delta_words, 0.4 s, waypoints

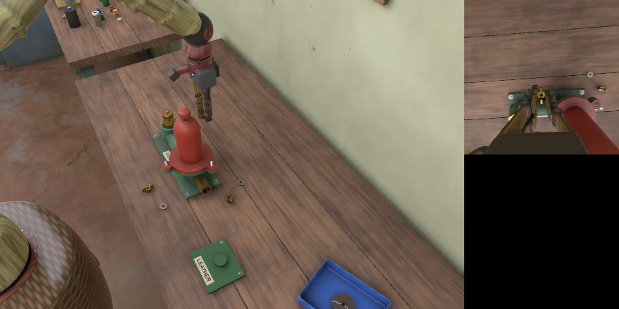R -104 758 903, 1 100 1, 44 0 -90, 14. Camera 902, -3 72 69, 100 3 0

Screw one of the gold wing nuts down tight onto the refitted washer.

R left 39 up 5 near 47 ccw 6 close 7
